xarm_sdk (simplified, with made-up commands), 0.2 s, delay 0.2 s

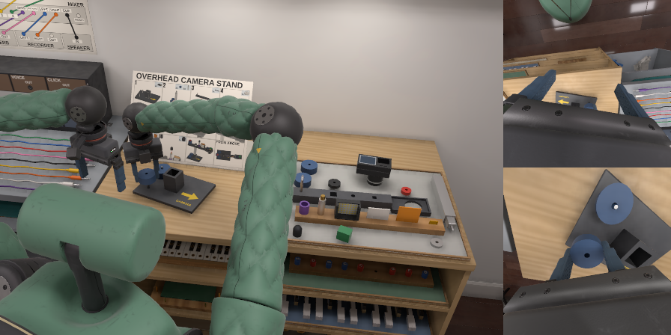R 632 368 63, -1 -1 -100, 72 -69 0, 51. L 393 301 237, 0 0 -100, 0 100 0, 110. Base. Camera -276 -446 966, 72 36 -59, 45 -89 2
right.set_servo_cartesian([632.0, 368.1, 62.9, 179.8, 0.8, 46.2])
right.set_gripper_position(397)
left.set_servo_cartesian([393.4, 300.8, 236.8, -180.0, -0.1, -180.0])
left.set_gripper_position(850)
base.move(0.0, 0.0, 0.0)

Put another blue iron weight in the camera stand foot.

right.set_servo_cartesian([632.0, 368.2, 55.8, 179.8, 0.8, 46.2])
right.set_gripper_position(321)
left.set_servo_cartesian([393.1, 300.6, 236.9, -180.0, -0.1, -180.0])
